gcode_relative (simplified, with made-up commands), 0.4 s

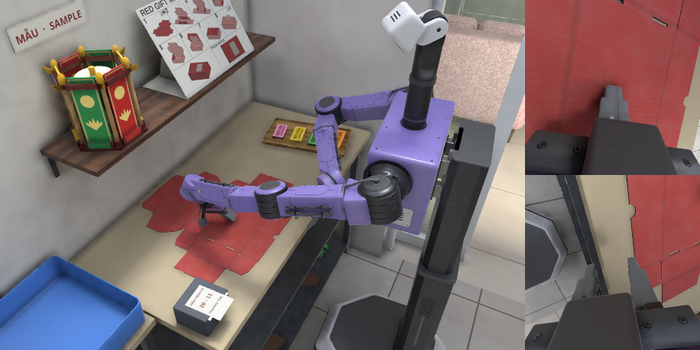R 320 81 875, 40 -3 -91, 91 -8 41, 40. L 580 119 820, -38 -39 -84, -92 8 37, 0. Base. Camera -45 1104 1947, 35 -69 -63, -91 -42 -3

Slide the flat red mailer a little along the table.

T1 G91 G1 X-10.4 Y-5.8 Z-17.6
T2 G91 G1 X-35.4 Y-8.7 Z-0.5
